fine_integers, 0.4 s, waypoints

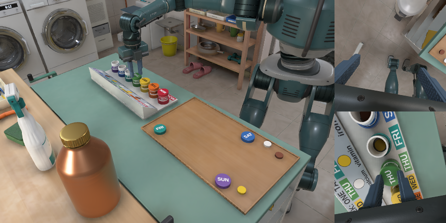R 281 -594 69, 0 -2 -100, -85 53 -1, 27. L 444 246 234, 0 0 -100, 0 -100 0, 110. Base. Camera 1046 -31 596, -69 -38 -62, -45 89 -5
28119,-59400,6853,15263,-27379,278,2676,44387,24585,23359,31367,24,24,11000,0,0,0

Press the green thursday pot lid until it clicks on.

27914,-59498,7083,15258,-27299,43,2676,44593,24245,23466,31412,25,-12,11000,-47,-1,-2
